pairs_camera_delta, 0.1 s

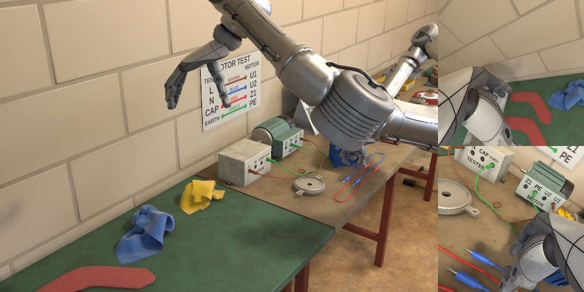R 520 79 1728, -5 95 32, -78 -23 58, 9, tips 17 33 122, 18 69 123, 7 47 80, -11 44 71. L -43 -102 1013, 2 91 41, 100 1 -7, 104, tips 9 10 133, 25 -112 135, 6 -113 135, -11 -113 131. Camera 833, -2 -91 -41

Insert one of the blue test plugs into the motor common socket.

R: position x=-6 y=+9 z=-5 grip=+1 thumb thumb_x=+0 thumb_y=+0 thumb_z=+0 index index_x=+0 index_y=-1 index_z=+0 middle middle_x=+0 middle_y=+1 middle_z=+0 ring ring_x=+0 ring_y=+0 ring_z=+0 | L: position x=+0 y=+0 z=+0
